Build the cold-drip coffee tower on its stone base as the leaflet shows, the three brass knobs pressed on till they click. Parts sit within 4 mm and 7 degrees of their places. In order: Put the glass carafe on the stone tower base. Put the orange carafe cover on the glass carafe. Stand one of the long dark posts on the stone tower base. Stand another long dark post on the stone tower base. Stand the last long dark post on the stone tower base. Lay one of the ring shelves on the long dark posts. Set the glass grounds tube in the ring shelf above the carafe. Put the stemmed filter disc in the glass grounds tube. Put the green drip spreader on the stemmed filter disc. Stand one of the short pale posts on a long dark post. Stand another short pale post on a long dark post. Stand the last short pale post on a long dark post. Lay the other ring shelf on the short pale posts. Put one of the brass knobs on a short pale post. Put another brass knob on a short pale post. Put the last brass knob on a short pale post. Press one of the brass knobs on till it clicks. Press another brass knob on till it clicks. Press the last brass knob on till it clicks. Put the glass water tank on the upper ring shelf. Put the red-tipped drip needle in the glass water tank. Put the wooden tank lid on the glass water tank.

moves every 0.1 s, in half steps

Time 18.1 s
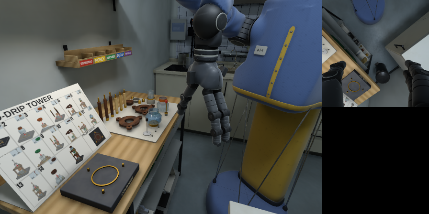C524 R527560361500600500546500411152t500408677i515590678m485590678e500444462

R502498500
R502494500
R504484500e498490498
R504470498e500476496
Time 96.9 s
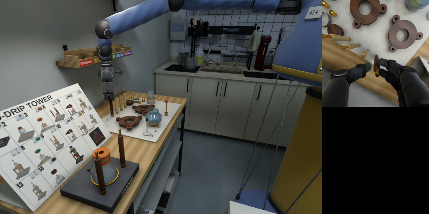C524 R426587486500600501515501401017t500478676i515517678m485518678e520458525

Rt500504500i500495500m500495500
R504496498t500504500i500495500m500495500
Rt500504500i500496500m500495500
Rt500499500i500495500m500495500
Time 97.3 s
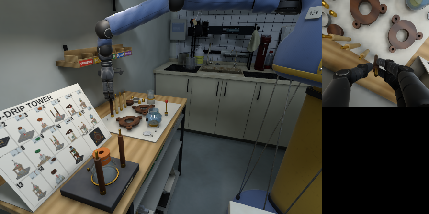C524 R426587486500600501515501401008t500482676i515512678m485513678e520458525

Rt500501499i500499499m500499499
Rt500504498i500497498m500498498
Rt500507497m500498498
Rt500506498
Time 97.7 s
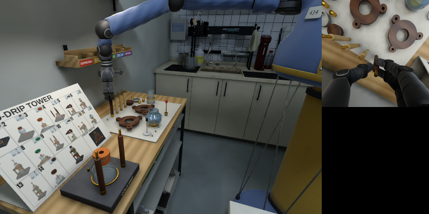C524 R426587486500600501515501401006t500483676i515511677m485512678e520458525

Ri500497499m500497499
Rt500504499
hold
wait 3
R502480498e495492490
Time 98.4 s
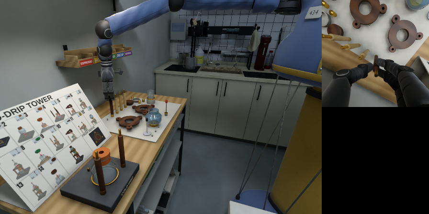C524 R426587486500600501515501401006t500483676i515511678m485513678e520458525

R502464498
R502446494
R506442492
R505440488
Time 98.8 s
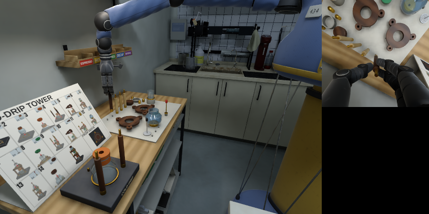C524 R426577485499600501515501401006t500483676i515511678m485513678e521452526

R503450486
R503472490
R502486494
hold
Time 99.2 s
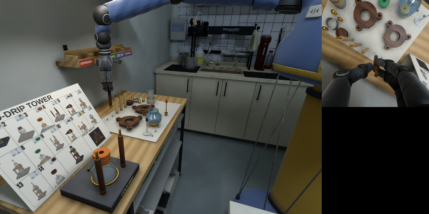C524 R426572483500600501515501401006t500483676i515511678m485513678e521449526

hold
R505472486
R506448466
R508448432e488480457
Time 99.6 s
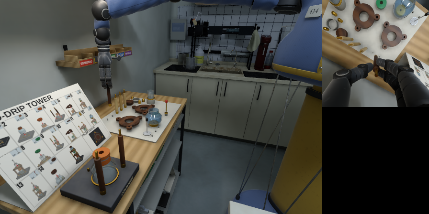C524 R427566479499600500515501401006t500483676i515511678m485513678e521446526

R512470405e482490437
R512480389
R511482388
R512484391
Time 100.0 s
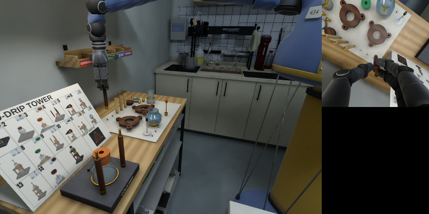C524 R428562457500600501515501401006t500483676i515511678m485513678e518444514

R512484391
R512484391e483502415
R514484391
R514484389500498500500
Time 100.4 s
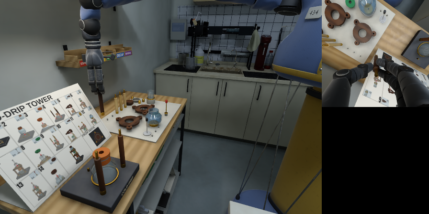C524 R430559434500600501515501401006t500483676i515511678m485513678e515443499

R512488391
R510488390
R512488391
R512488391e498510398
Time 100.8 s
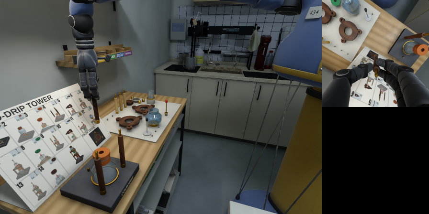C524 R431558414500600501515501401006t500483676i515511678m485513678e513444481

R512490391e503500388
R512488389e509492382
R514490389e513502385
R514496391
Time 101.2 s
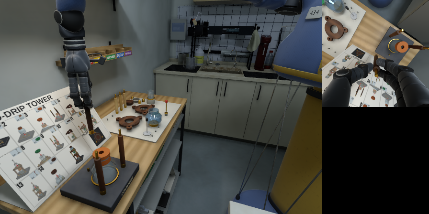C524 R433556390500600501515501401006t500483676i515511678m485513678e514442459

R512506395
R509530406
R510558424
R509570452
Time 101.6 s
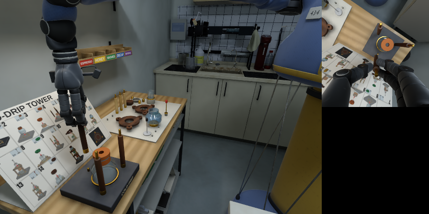C524 R435563371501600501515501401006t500483676i515511678m485513678e518451438

R505566478
R504548496
R506532500
R504514500
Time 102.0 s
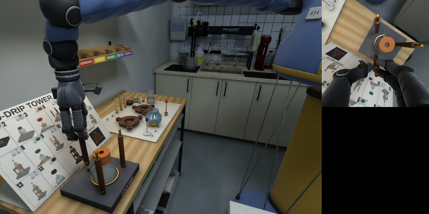C524 R435575368500600501515501401006t500483676i515511678m485513678e518459434

hold
hold
hold
hold
R506502500
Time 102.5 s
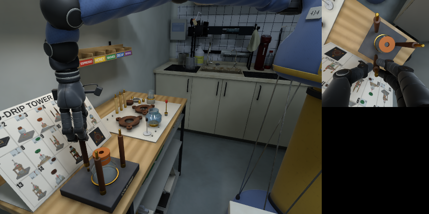C524 R435575368500600501516501401006t500483676i515511678m485513678e518460434

R506510500
R506516498
R504516498
R506518498
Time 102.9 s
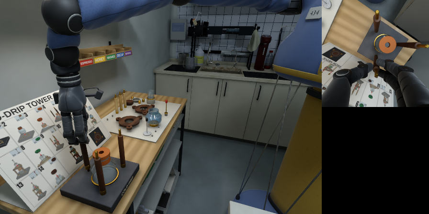C524 R435578368500600501515501401006t500483676i515511678m485513678e519462434

R506520500
R506514500
hold
R504496500
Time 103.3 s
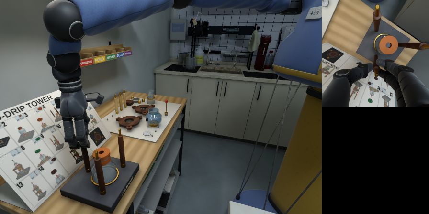C524 R435582368500600501515501401006t500483676i515511678m485513678e519464433

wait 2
Rt500502499i500498499m500498499
Rt500499500i500499500m500499500
Rt500498500i500502500m500502500
Rt500497500i500503500m500503500
Rt500497500i500505500m500505500
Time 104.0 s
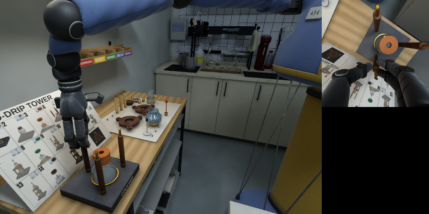C524 R435582368500600501515501401010t500481676i515513678m485514678e519464433

Rt500492500i500512500m500510500
Rt500488500i500516500m500514500
Rt500491500
hold
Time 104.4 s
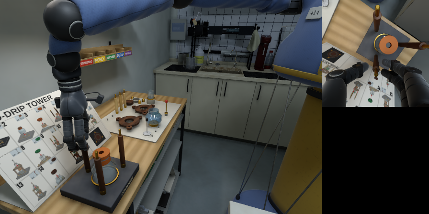C524 R435581368500600501515501401035t500470676i515528678m485528678e519464433

Rt500498500
R504492500
R504484500m500501500
R504460502
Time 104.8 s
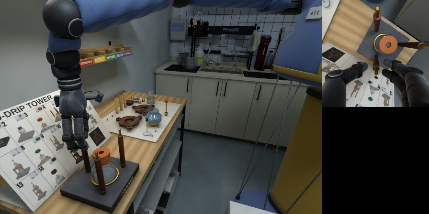C524 R435580368500600501515501401038t500469676i515530678m485529678e519463434

R506430504500502500500e504460498
R507408520500508500500
R511408549500516500500
R515438579500526498500
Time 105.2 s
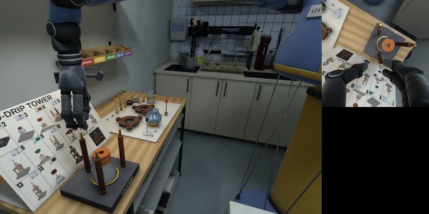C524 R436562375499600501508501400039t500469676i515530678m485530678e516451444

R514470601500534498500
R516502609500536498500e484500609
R518520611500536500500
R518524607502536500500
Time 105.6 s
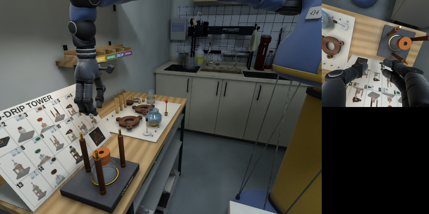C524 R439564397499600501482500402039t500469676i515530678m485530678e513448470

R518524607500538498500
R520530605500536498500
R518536607500536500500e504526596
R516536603500536500500
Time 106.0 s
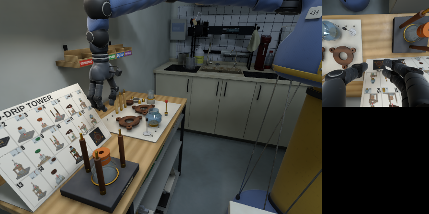C524 R442571420499600501456500410039t500469676i515530678m485530678e513452493

R516538603500536500500
R516542603500534500500
R516546601500534500500e515532581
R516548599500534500500
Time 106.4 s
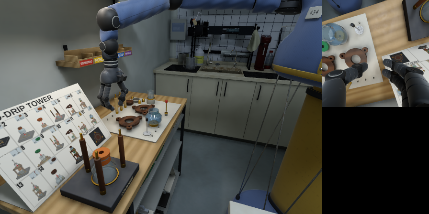C524 R445580442499600500435500424039t500469676i515530678m485530678e516457513

R517550595502532500500
R515558579502526500500
R509560551500518500500
R507558524
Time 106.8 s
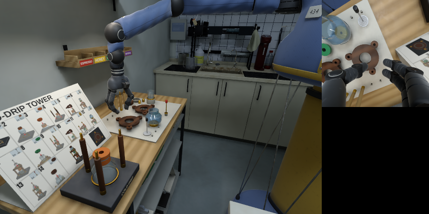C524 R448591456500600501424500435039t500469676i515530678m485530678e520465525

R504544506
R502524500
hold
hold
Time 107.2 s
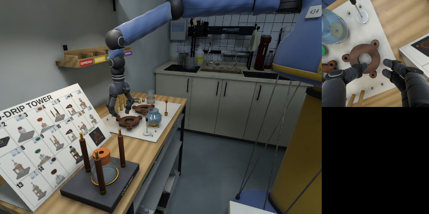C524 R448598457500600501423501436039t500469676i515530678m485530678e520469525

hold
hold
hold
hold
R502508496500502500500t500503500i500497500m500496500e497504488
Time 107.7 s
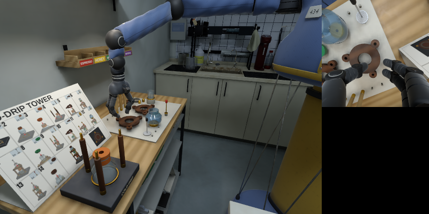C524 R448598457500600501423500436039t500469676i515530678m485530678e520469525

R500520496t500504500i500496500
R500532498m500496500
R500536498t500504500i500496500m500496500
R502538498t500504500i500496500m500496500
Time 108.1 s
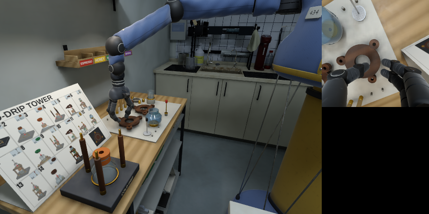C524 R447606456500600501423501437029t500474676i515525678m485525678e519472522

R502532498i500496500m500496500
R504518500t500504500i500496500m500496500
Ri500496500m500496500
R502496498498500500500t500504500i500496500m500496500
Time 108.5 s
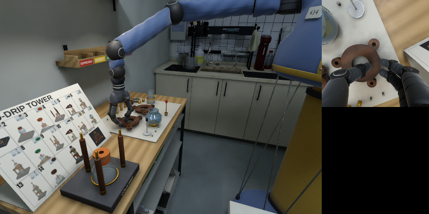C524 R447610457500600501423500437020t500478676i515520678m485520678e519475522

Rt500504500i500496500m500496500
R502496500500500500500i500496500m500496500
Rt500504500i500496500m500496500
Ri500496500m500496500
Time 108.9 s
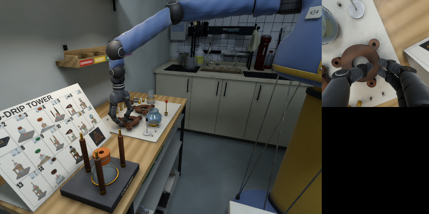C524 R447610457500600500423500437012t500482676i515516678m485516678e520475522

Rt500504500i500496500m500495500
R504498498i500496500m500495500
Rt500503499i500497499m500497499
Rt500514494i500489495m500489495
Rt500524488i500482491m500481491
Rt500527486i500479490m500478490
R502496498
R502484498
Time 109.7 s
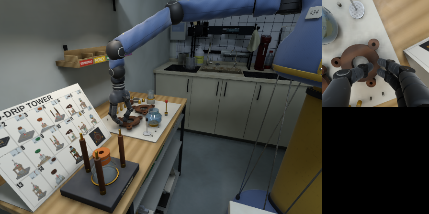C524 R447609456500600500423500437009t500483676i515515678m485515678e519475522

R502468496
R503454484
R502452468
R502460458e486486465
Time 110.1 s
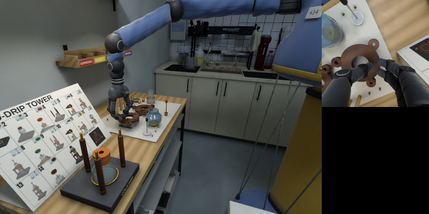C524 R447602453500600500423500437009t500483676i515515678m485515678e519472522

R500472458e488490463
R502484474
R503494490
hold
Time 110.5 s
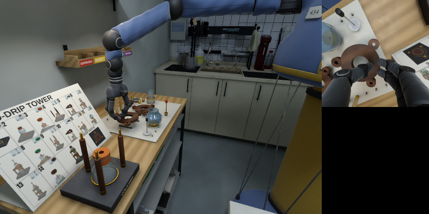C524 R447599448500600500423500437009t500483676i515515678m485515678e518470518

hold
R502480468
R502464436
R499450410502498500500
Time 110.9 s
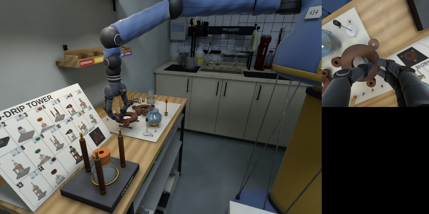C524 R446595440500600500423500437009t500483676i515515678m485515678e517469514

R500448404e485480421
R500446398e485478415
R502446402
R502448402500498500500e487458407
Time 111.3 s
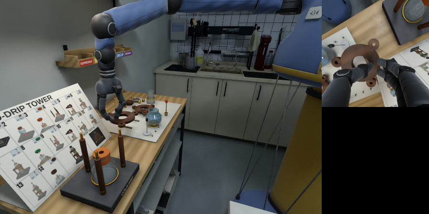C524 R446584419500600501423501436009t500483676i515515678m485515678e513464498

R500446402e489456405
R498444400e493470405
R500448400e497486406
R500450400502498502500e502474398
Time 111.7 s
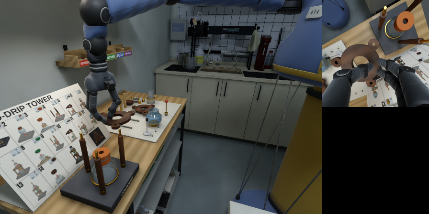C524 R445574398500600500424501435009t500483676i515515678m485515678e512456480

R500446402e506464390
R500442402e510468390
R502446402500498500500e514482395
R500446402e519482385
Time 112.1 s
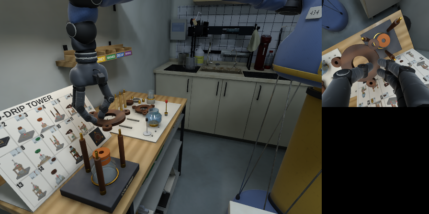C524 R444563378500600501425501434009t500483676i515515678m485515678e514448459

R500450402e527474377
R500450400
R502460404
R502496428500498502500
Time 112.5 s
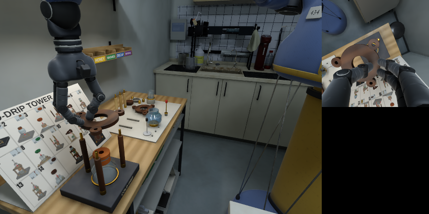C524 R443554358500600501425501434009t500483676i515515678m485515678e519444436

R502532458
R503544484
R502532496
R504516500
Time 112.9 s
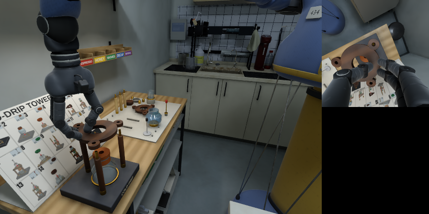C524 R443562354500600501425500433009t500483676i515515678m485515678e521450428

hold
R504496500
hold
R504498500
hold
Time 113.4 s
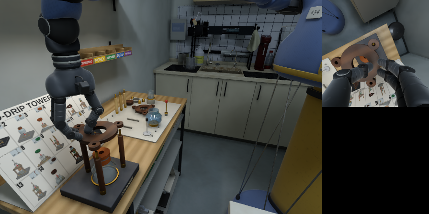C524 R443563354499600501425500433009t500483676i515515678m485515678e521451429

hold
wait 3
R506498502
hold
hold
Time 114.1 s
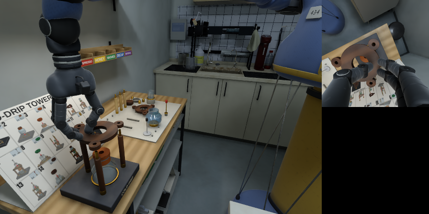C524 R443563355499600501425500433009t500483676i515515678m485515678e521451430

hold
R506502498500500498500
R506508498
R506512500
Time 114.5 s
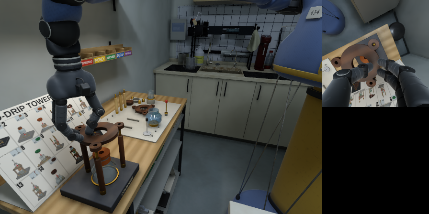C524 R444564354500600501425501433009t500483676i515515678m485515678e521452429

R504510500
R504510500
R504510500
R504508500
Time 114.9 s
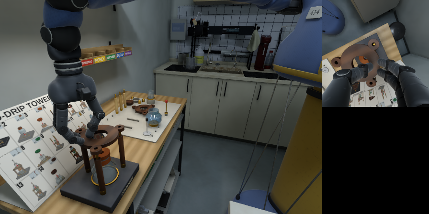C524 R443567355500600501425501433009t500483676i515515678m485515678e521454429

hold
hold
R506496500
hold
hold
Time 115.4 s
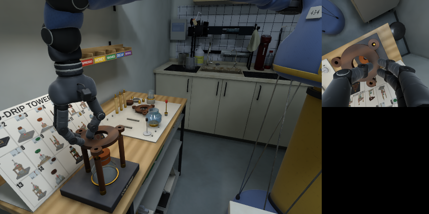C524 R444567355500600501425501433009t500483676i515515678m485515678e521454429

hold
R504508500
R504518500
R504524500500500498500
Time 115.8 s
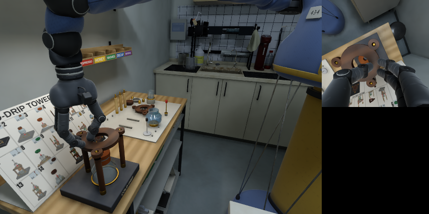C524 R444569355500600501425501433009t500483676i515515678m485515678e521455429

R504518498
R504510500500502500500
hold
hold
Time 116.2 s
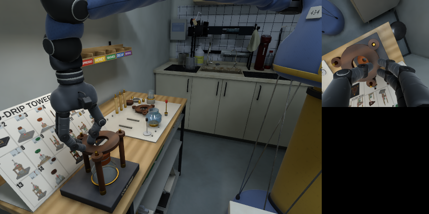C524 R444572355501600500425501434009t500483676i515515678m485515678e521458428

hold
hold
R504498498t500526486m500479490
Rt500514492i500491494m500491494
Rt500489499i500514499m500514499
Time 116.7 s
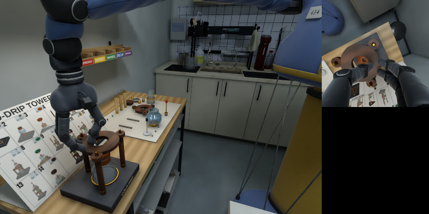C524 R444572355501600500425501434009t500483676i515515678m485515678e521458428

Rt500473500i500527500m500527500
R504496500t500468502i500527502m500527502
Rt500477501i500522501m500522501
hold
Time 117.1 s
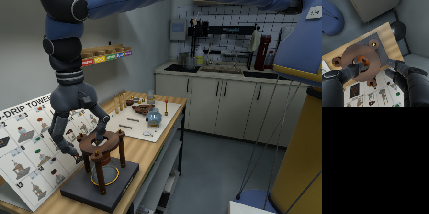C524 R444572355501600500425501434064t500455677i515541678m485541679e521458427

Rt500498500
R504496500
R504490500
R506482504e500492494
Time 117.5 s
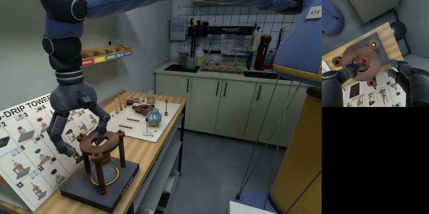C524 R443572355501600501425501434071t500452677i515546678m485546678e521457428

R509464521
R511450545
R518464573
R522490595
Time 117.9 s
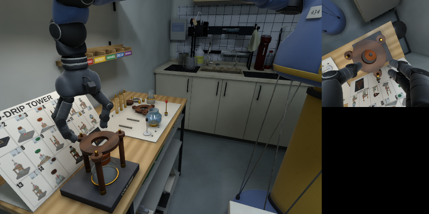C524 R445564363500600501425501434071t500453677i515546678m485546678e517449441

R524506608500498498500e477484617
R524506608
R524502606
R526502604
